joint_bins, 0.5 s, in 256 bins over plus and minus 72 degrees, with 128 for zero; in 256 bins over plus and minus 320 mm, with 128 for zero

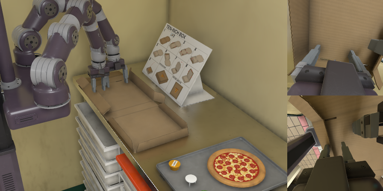R joints -48 57 3 90 7 31 -48, 357 157 927, -5 4 -100, 100 -1 -5, 41. L joints 8 41 35 78 23 30 -118, 475 206 907, 0 -20 -98, -100 -2 0, 94. Torso joints 805. Base. Camera -162 -1365 1788, 39 78 -49, 89 -45 0

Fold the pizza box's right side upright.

129 131 127 125 128 129 127 14 128 130 128 127 128 128 128 255 128 128 128 128
